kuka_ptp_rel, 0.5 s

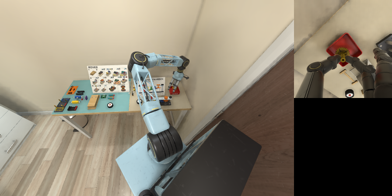R joints 17 71 -74 93 -110 -77 -26, 428 -605 890, -1 5 -100, -20 98 5, 8, tips 0 -17 175, 30 98 175, 0 14 177, -30 94 176. Torso joints 488. Base. Camera 0 155 1635, 50 -41 -77, -63 -78 0

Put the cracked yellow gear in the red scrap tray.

PTP_REL {A1 0.20, A2 1.57, A3 1.92, A4 0.93, A5 1.82, A6 2.18, A7 -0.94}
GRIP(0.0)
